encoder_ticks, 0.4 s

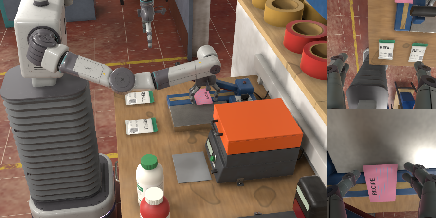R joints 70 21 -37 42 -133 97 7, 712 -257 62, 0 8 -100, -100 1 0, 86, tips 0 -52 146, 12 52 147, -12 50 146. L joints 115 6 -92 71 -71 97 -24, 483 -86 311, 0 0 -100, 0 -100 0, 126, tips 0 75 145, 12 -74 147, -12 -74 147. Torso joints 291. Camera 344 -1782 1171, 9 80 -60, 99 -13 -2
2845,2284,1629,2527,533,3153,2133,86,0,-52,146,12,52,147,-12,50,146,3358,2122,998,2861,1243,3146,1770,126,0,75,145,12,-74,147,-12,-74,147,291

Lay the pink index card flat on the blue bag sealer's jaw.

2880,2348,1635,2512,555,3185,2068,86,0,-52,146,12,51,146,-12,50,146,3358,2123,998,2861,1243,3146,1770,126,0,75,145,12,-74,147,-12,-74,147,291
